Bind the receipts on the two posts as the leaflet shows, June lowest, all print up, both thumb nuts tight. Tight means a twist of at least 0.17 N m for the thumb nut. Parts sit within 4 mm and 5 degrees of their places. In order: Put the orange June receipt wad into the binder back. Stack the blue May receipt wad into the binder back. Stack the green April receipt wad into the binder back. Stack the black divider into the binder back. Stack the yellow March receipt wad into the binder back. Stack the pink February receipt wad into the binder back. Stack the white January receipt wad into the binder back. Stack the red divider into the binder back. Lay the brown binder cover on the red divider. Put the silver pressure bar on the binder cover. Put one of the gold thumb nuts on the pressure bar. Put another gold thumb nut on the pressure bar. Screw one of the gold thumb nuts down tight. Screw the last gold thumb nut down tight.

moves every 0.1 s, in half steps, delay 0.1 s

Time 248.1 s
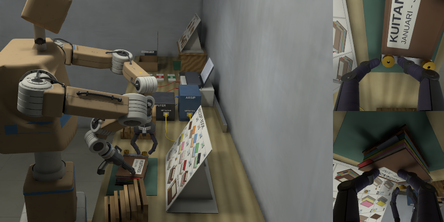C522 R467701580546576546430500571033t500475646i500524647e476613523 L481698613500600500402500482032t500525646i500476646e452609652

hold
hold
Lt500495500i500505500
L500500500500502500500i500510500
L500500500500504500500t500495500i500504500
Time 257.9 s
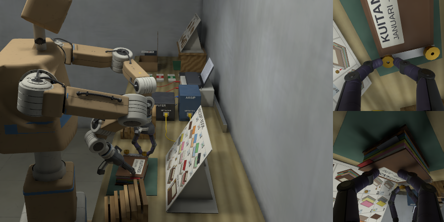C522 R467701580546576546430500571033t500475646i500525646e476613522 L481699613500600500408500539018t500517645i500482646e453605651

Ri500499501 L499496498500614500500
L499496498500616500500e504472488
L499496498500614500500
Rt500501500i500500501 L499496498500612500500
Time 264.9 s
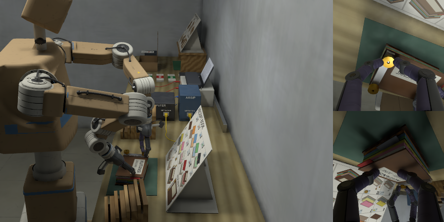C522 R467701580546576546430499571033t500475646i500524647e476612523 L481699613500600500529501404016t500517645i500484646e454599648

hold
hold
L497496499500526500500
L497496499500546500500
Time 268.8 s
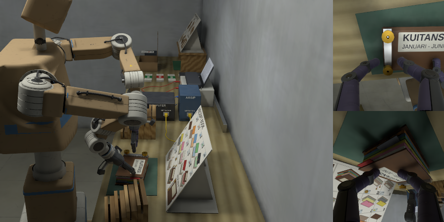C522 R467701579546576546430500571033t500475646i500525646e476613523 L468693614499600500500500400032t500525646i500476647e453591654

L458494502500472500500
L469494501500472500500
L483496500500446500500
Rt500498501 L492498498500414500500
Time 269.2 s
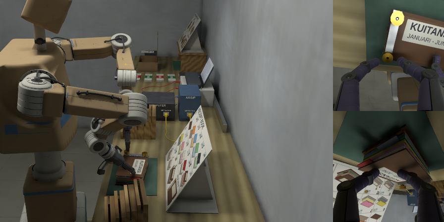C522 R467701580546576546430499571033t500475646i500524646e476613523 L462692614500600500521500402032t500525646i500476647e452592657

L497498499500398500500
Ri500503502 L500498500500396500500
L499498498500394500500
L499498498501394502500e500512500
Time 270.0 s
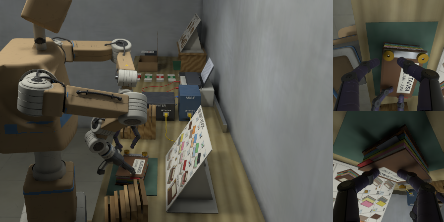C522 R467701580546576546430499571033t500475646i500524647e476612523 L462692614500600500599500515032t500525646i500476647e451598660

L497498499500396500500e500500500
Rt500499500i500504501 L497498499500394500500e500494500
L499498498500394500500
L499498498500394500500e502498496
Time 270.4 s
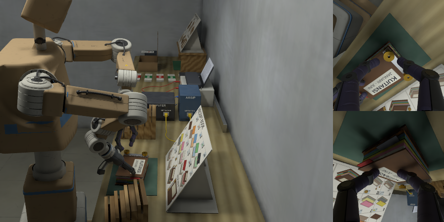C522 R467701580546576546430499571033t500475646i500524647e476612523 L462692614500600500561500579032t500525646i500476647e451598660

L500496500500394500500
L497496499500394500500e500506500
Rt500499501 L497498499500394500500e500496500
L497498499500394500500
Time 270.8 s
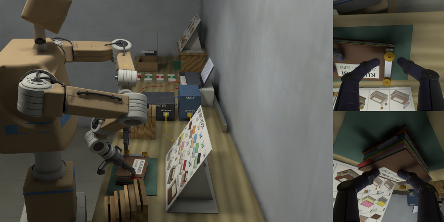C522 R467701580546576546430499571033t500475646i500524646e476612523 L462692614500600500478500598032t500525646i500476647e451598660

L499498498500396500500e500508500
L499498498500396500500e500496500
L497498499500394500500e502494496
Ri500504502 L497496499500400500500
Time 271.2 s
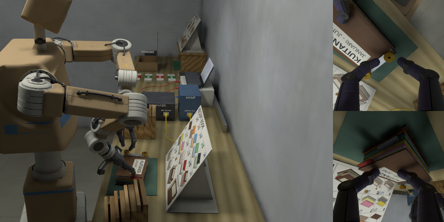C522 R467701579546576546430500571033t500475646i500525647e476613523 L462692614500600500417500555032t500525646i500476647e451598659

L499496498500436500500
hold
Ri500504501 L497498499500496500500
hold
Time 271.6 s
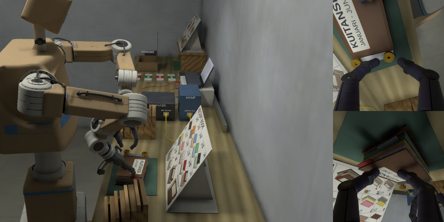C522 R467701579546576546430499571033t500475646i500524647e476613523 L462692614500600500404500529032t500525646i500476647e451599660

hold
L499498498
hold
L499500498500498500500
L497502499500490500500
Rt500498500 L498506501500480500500
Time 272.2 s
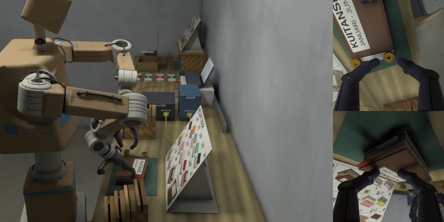C522 R467701579546576546430500571033t500475646i500525647e476613523 L462692614500600500404500529032t500525646i500476647e451599660

L498510501500474500500
L498512501499472498500
L498510501499478498500
L498512501500486500500
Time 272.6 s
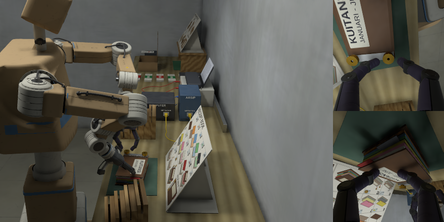C522 R467701580546576546430499571033t500475646i500524646e476613523 L462695615500600499400500510032t500525646i500476647e451602661

L499516498502494499500
Ri500504502 L499514498
L499506498
L497500499500500500500
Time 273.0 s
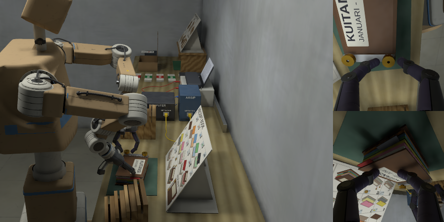C522 R467701580546576546430499571033t500475646i500524646e476613523 L462698615500600500400500506032t500525646i500476647e451604660

L497498499
Rt500499501
Ri500505502
hold
L500498500
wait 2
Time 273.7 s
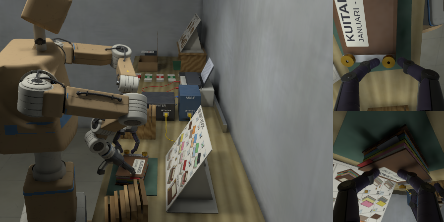C522 R467701579546576546430499571033t500475646i500524647e476613523 L462698615500600500400500506032t500525646i500476647e451605660

hold
Rt500499500 Lt500495500i500505500
L497498499500502500500
Ri500505501 Lt500495500i500505500
L497498499500502500500t500495500i500505500
L499498498500504500500t500495500i500505500
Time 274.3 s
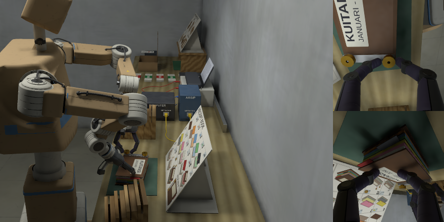C522 R467701579546576546430499571033t500475646i500524647e476613523 L462698615500600500400500507024t500520646i500480647e451605660

Lt500498499i500503499
L499498498500504500500t500492496i500512495
L499498498500514500500t500485493i500521490
L497496499500550500500t500481492i500525488e502488496
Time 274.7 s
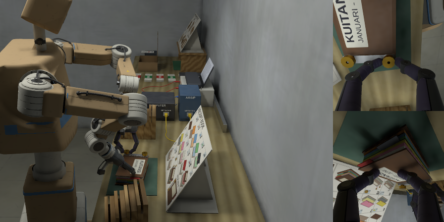C522 R467701579546576546430500571033t500475646i500525646e476613523 L462698615500600500400500509019t500519646i500483646e451605660

L497496499500586500500
L499496498500604500500i500525489e504476492
L499496498500606500500
Rt500498501i500504502 L499496498499610498500
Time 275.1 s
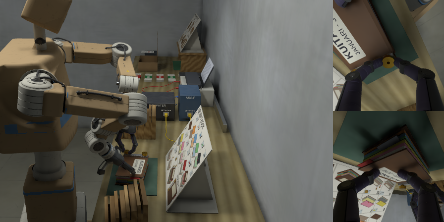C522 R467701579546576546430500571033t500475646i500525646e476613523 L462698615500600500418500557017t500517645i500483646e451602659

L499496498500608500500e503478493
L499496498500606500500
L499496498500610500500
L497496499500610500500e503476486
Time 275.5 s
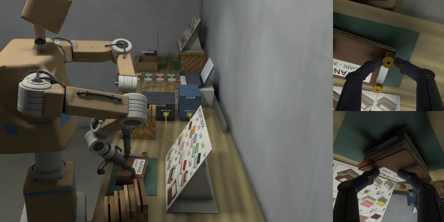C522 R467701579546576546430500571033t500475646i500524647e476613523 L462698615500600500483500598017t500517645i500483646e452597657

L497496499500608500500
L499496498500608500500
L499496498500608500500
L497496499500608500500e502496499
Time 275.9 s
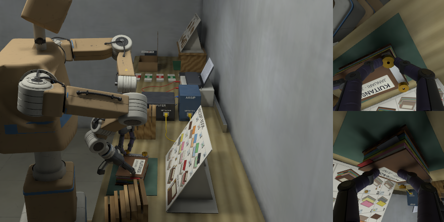C522 R467701579546576546430499571033t500475646i500524647e476613523 L462698615500600500566500575017t500517645i500483646e453592654

L497496499499606498500e498506504
L497496499499610498500
L497496499502610499500e502494496
L500496500502610499500e501504502
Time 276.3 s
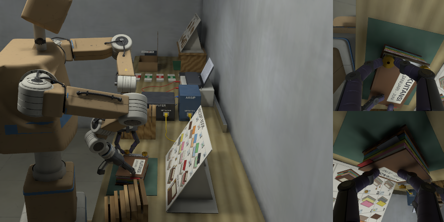C522 R467701579546576546430499571033t500475646i500524647e476613523 L462698615500600499599500516017t500517645i500483646e453592654

L500496500500610500500
Rt500498500 L500496500500610500500e501500502
L499496498500608500500
Ri500505501 L497496499500606500500e501506504
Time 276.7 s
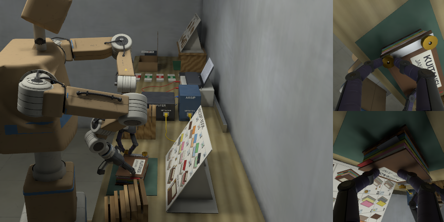C522 R467701579546576546430499571033t500475646i500524647e476613523 L462699615500600500575500433017t500517645i500483646e453592654

L498496501499610498500
L500496500499610498500e499500503
L499496498500608500500
L499496498500608500500e502494499
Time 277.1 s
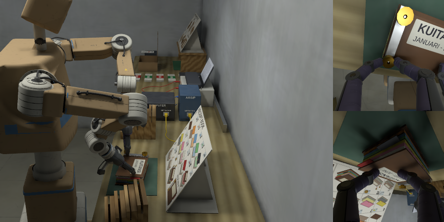C522 R467701579546576546430499571033t500475646i500525646e476613523 L462699615500600500515500401017t500517645i500483646e453592654

Rt500499501 L500496500500610500500e500502500
Ri500505502 L499496498500608500500
L499496498499610498500
L499496498499608498500
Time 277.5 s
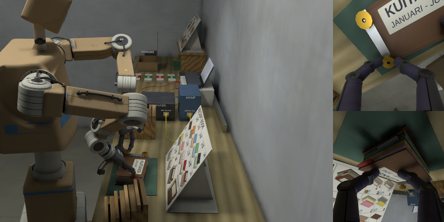C522 R467701579546576546430500571033t500475646i500525646e476613523 L462699615500600500441500420017t500517645i500483646e453592653

L499496498500600500500
L499496498500564500500
hold
L499496498500504500500
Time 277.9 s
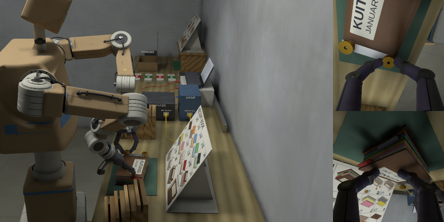C522 R467701579546576546430500571033t500475646i500525647e476613523 L462699615500600500404500473017t500517645i500483646e453588651

hold
Rt500499500 Lt500487495i500519492
L499496498500498500500t500496499i500507498
L499496498500494500500t500501500i500499500
L499496498500482500500t500503500i500497500
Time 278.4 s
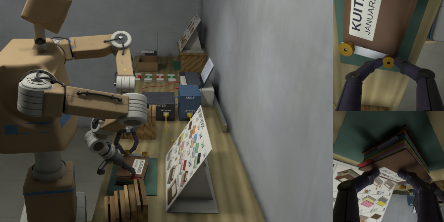C522 R467701579546576546430499571033t500475646i500525647e476613523 L462698615500600500403500474018t500518646i500483646e453588651

Ri500504502 L497494499500466500500t500504500i500495500
L497496499500436500500t500506500i500493500
L497498499500410500500i500495500
L498498501500396500500t500503500
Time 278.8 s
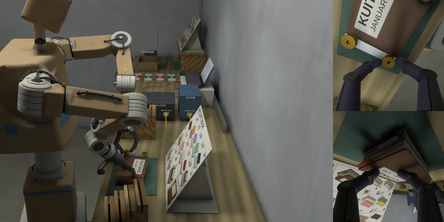C522 R467701579546576546430499571033t500475646i500525647e476613523 L462698614500600500413500450027t500522646i500479646e453589652

L498498501500394500500
L497498499500392500500
Ri500505501 L499498498500392500500
L499498498500394500500
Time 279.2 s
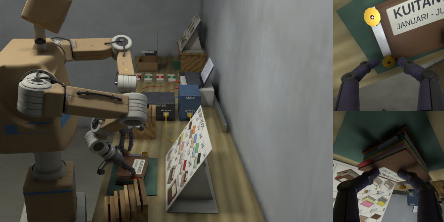C522 R467701579546576546430499571033t500475646i500524647e476613523 L462698615500600499482499402033t500525646i500476646e452595657

L497498499500394500500
L497498499502394499500e497514507
L497498499501390502500
L499498498500392500500
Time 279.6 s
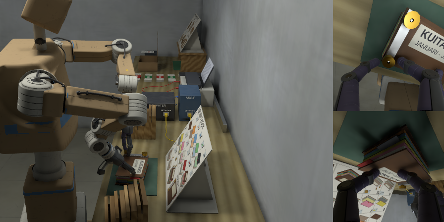C522 R467701579546576546430499571033t500475646i500525646e476612523 L462698615500600500556500417033t500525646i500476646e451599658

L497498499500392500500
L497498499500394500500
Ri500504502 L499498498501394502500
Rt500500501 L499498498501394502500e498514501
